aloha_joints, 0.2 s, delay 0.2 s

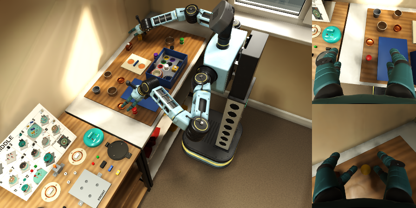R joints 93 14 -110 49 -121 61 -12, 748 -207 94, 63 -33 -70, -46 -89 0, 85, tips 19 -63 132, 19 39 136, -19 31 131, -19 -24 131. L joints 86 115 -68 136 -94 67 -60, 403 417 211, 61 5 -79, 9 -100 0, 112, tips 19 66 131, 19 -66 131, -19 -66 131, -19 66 131. Torso joints 617. Base. Camera -178 1031 1316, 32 -47 -82, -88 -47 -7
[1.493, 2.000, -1.194, 2.376, -1.644, 1.174, -1.041, 1.00, 0.019, 0.066, 0.131, 0.019, -0.066, 0.131, -0.019, -0.066, 0.131, -0.019, 0.066, 0.131, 1.618, 0.240, -1.913, 0.853, -2.106, 1.058, -0.215, 0.76, 0.019, -0.063, 0.132, 0.019, 0.039, 0.136, -0.019, 0.031, 0.131, -0.019, -0.024, 0.131, 0.617, 0.000, 0.000, 0.000]

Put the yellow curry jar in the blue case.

[1.494, 2.001, -1.194, 2.376, -1.644, 1.174, -1.042, 1.00, 0.019, 0.066, 0.131, 0.019, -0.066, 0.131, -0.019, -0.066, 0.131, -0.019, 0.066, 0.131, 1.562, 0.220, -1.930, 0.816, -2.135, 1.013, -0.179, 0.88, 0.019, -0.065, 0.131, 0.019, 0.050, 0.135, -0.019, 0.032, 0.131, -0.019, -0.025, 0.131, 0.617, 0.000, 0.000, 0.000]
